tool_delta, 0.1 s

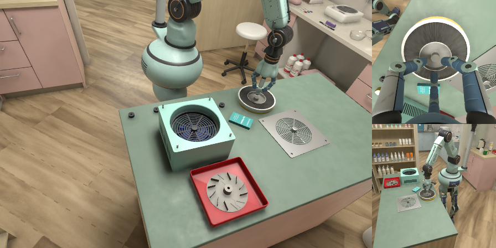R 384 625 812, -1 100 -1, 58 0 -82, 34, tips 0 -25 147, 22 13 147, -21 13 147. Base. Camera 1560, 5 74 67, 100 -7 0

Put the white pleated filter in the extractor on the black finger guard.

R500499512500501500501t500500500i500500500m500500500 B500500500
